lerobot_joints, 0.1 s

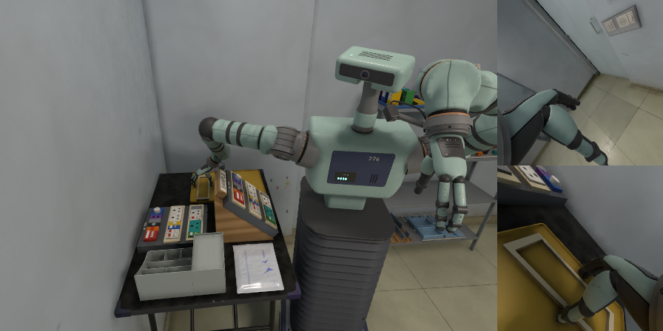R joints -46 85 -84 85 97 78 26, -235 -628 16, 0 0 -100, 25 -97 0, 69, tips 13 -2 105, 18 80 105, 3 80 105. L joints 135 39 -83 74 127 -105 97, 534 -6 502, 0 0 -100, -100 0 0, 81, tips 13 10 103, 18 -89 104, 3 -90 105. Torso joints 223. Base. Camera 956 -258 783, -88 -10 -47, -12 99 1
{"right_j1.pos": -46.3, "right_j2.pos": 84.9, "right_j3.pos": -83.7, "right_j4.pos": 84.7, "right_j5.pos": 96.7, "right_j6.pos": 77.9, "right_j7.pos": 26.4, "right_grip.pos": 86, "right_thumb_x.pos": 12.8, "right_thumb_y.pos": -1.5, "right_thumb_z.pos": 104.7, "right_index_x.pos": 17.9, "right_index_y.pos": 80.3, "right_index_z.pos": 105.2, "right_middle_x.pos": 3.3, "right_middle_y.pos": 80.2, "right_middle_z.pos": 104.8, "left_j1.pos": 135.0, "left_j2.pos": 39.5, "left_j3.pos": -82.6, "left_j4.pos": 73.9, "left_j5.pos": 127.0, "left_j6.pos": -104.7, "left_j7.pos": 97.0, "left_grip.pos": 100, "left_thumb_x.pos": 12.7, "left_thumb_y.pos": 10.3, "left_thumb_z.pos": 103.3, "left_index_x.pos": 17.8, "left_index_y.pos": -89.0, "left_index_z.pos": 104.3, "left_middle_x.pos": 3.4, "left_middle_y.pos": -89.5, "left_middle_z.pos": 105.3, "t1.pos": 223.0, "forward.pos": 0.0, "left.pos": 0.0, "turn_left.pos": 0.0}

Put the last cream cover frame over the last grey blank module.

{"right_j1.pos": -46.2, "right_j2.pos": 84.9, "right_j3.pos": -83.8, "right_j4.pos": 84.5, "right_j5.pos": 96.7, "right_j6.pos": 77.7, "right_j7.pos": 26.6, "right_grip.pos": 81, "right_thumb_x.pos": 12.7, "right_thumb_y.pos": 1.5, "right_thumb_z.pos": 104.7, "right_index_x.pos": 17.9, "right_index_y.pos": 76.3, "right_index_z.pos": 105.2, "right_middle_x.pos": 3.3, "right_middle_y.pos": 76.3, "right_middle_z.pos": 105.3, "left_j1.pos": 135.1, "left_j2.pos": 39.4, "left_j3.pos": -82.6, "left_j4.pos": 73.9, "left_j5.pos": 127.0, "left_j6.pos": -104.7, "left_j7.pos": 97.0, "left_grip.pos": 100, "left_thumb_x.pos": 12.7, "left_thumb_y.pos": 10.3, "left_thumb_z.pos": 103.3, "left_index_x.pos": 17.8, "left_index_y.pos": -89.0, "left_index_z.pos": 104.3, "left_middle_x.pos": 3.4, "left_middle_y.pos": -89.5, "left_middle_z.pos": 105.3, "t1.pos": 223.0, "forward.pos": 0.1, "left.pos": -0.2, "turn_left.pos": 0.0}
